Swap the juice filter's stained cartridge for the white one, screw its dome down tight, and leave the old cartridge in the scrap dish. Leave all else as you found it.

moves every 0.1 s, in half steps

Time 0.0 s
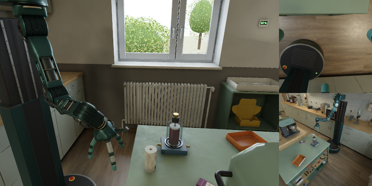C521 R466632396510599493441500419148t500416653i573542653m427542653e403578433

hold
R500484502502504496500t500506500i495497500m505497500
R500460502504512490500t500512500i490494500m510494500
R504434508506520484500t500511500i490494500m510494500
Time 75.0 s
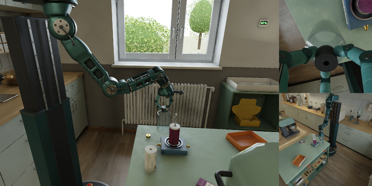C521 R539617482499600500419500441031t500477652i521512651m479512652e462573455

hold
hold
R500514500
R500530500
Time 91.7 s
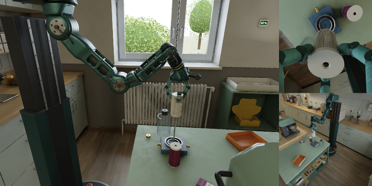C521 R548584446500600500408500460049t500468652i529517651m471517652e477563441

R500510500
hold
R498502500
hold
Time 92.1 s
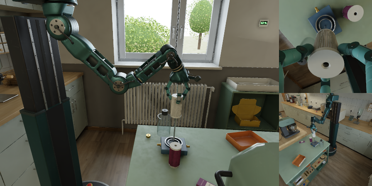C521 R548586446500600500408500460049t500468652i529517651m471517652e476564441

hold
R500524500
R500552500
R500578500
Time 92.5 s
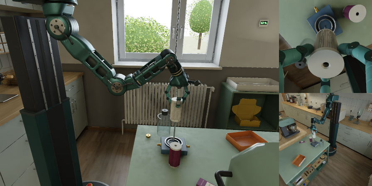C521 R548591446500600500408500460049t500468652i529517651m471517652e474565441

R500588500
R500598500
R500600500
R500602500
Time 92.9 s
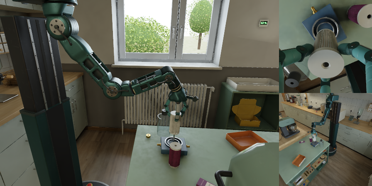C521 R548613446500600500408500460049t500468652i529517651m471517652e468570441

R500594500
R498576500
R500552500
R500536500
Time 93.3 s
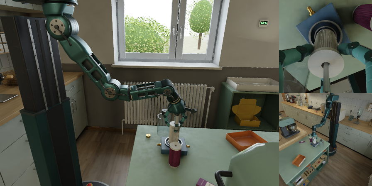C521 R548627446500600500408500460049t500468652i529517651m471517652e466572441

R500526500
R498514500
hold
Ri480490493m520490493
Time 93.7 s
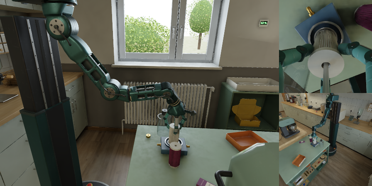C521 R548630446500600500408500460049t500468652i529517651m471517651e466572441

R500504500i481490493m520490493
R500504500500500500500i480490493m520490493
Ri480490492m520490492
R500500500i480490492m520490492
Ri480490493m520490493
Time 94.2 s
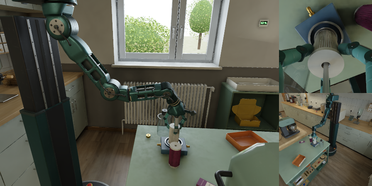C521 R548630446501600500408501460049t500468652i529517651m471516652e466572441

Ri481490493m520490493
Ri480490492m520490492
R500500500i480490492m520490492
Ri480490492m520490492
Ri480490492m520490492
Ri480490492m520490492
Ri481491493m519491493
R500502500t500507498i491495497m509496497
R500504500500498500500t500499500i500500501m500500501
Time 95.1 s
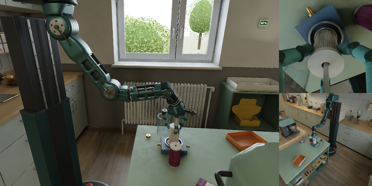C521 R548630446500600500408500460049t500468652i529517652m471517652e466572441

Ri501500500m499500500
R500504500500500500500t500498500i501501500m499501500
R500494500500502500500t500498500i501501500m499501500
R500478500t500497500i503501500m498501500
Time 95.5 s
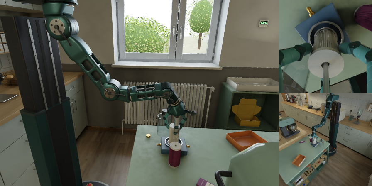C521 R548629446501600500408500460054t500465652i531518652m469518652e465572441

R500450500t500497500m497501500
R500426500
R500406500t500498500i501501500m498501500
R500396500i501501500
